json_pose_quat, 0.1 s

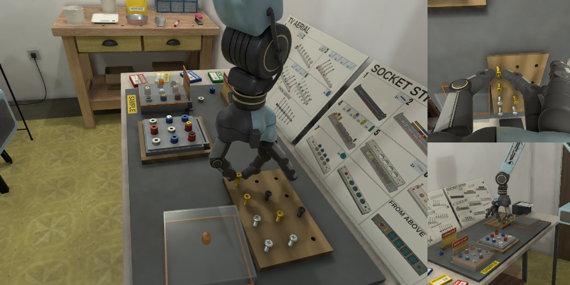R 597 171 73, 4 0 -100, 100 0 4, 9, tips 0 -18 176, 30 110 169, 0 15 178, -30 111 168. Camera 434 -233 483, 19 77 -61, 98 -18 7
{"arm": {"position": [0.597, 0.171, 0.073], "rotation": [0.014, 0.708, 0.705, 0.017], "gripper": 0.009, "thumb": [0.000, -0.018, 0.176], "index": [0.030, 0.110, 0.169], "middle": [0.000, 0.015, 0.178], "ring": [-0.030, 0.111, 0.168]}}

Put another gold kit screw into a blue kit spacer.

{"arm": {"position": [0.592, 0.175, 0.105], "rotation": [0.014, 0.727, 0.687, 0.017], "gripper": 0.000, "thumb": [0.000, -0.011, 0.173], "index": [0.030, 0.104, 0.172], "middle": [0.000, 0.004, 0.173], "ring": [-0.030, 0.103, 0.173]}}
